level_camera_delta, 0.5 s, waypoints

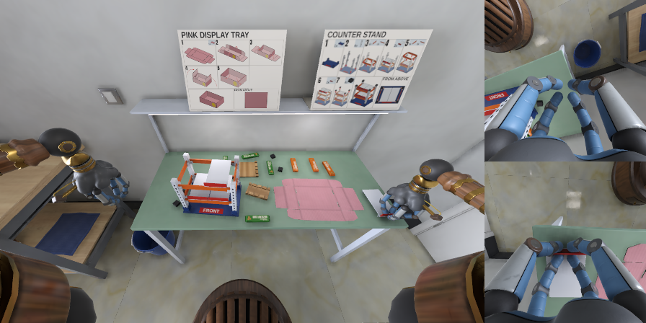R 716 730 358, 1 99 -12, -74 9 66, 19, tips 0 -20 179, 19 -1 178, 0 19 178, -18 -1 178. L -519 576 360, -1 100 0, -91 -1 -42, 22, tips 0 21 179, 21 0 178, 0 -20 179, -21 0 179. Base. Head 0 46. Camera 764, 0 72 70, 100 0 0

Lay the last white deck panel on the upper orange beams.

R500501499500500500490t500505501i494500501m500495501r506500501 L500500500500500500499t500500499i501500500m500499500r500500500 B500500500
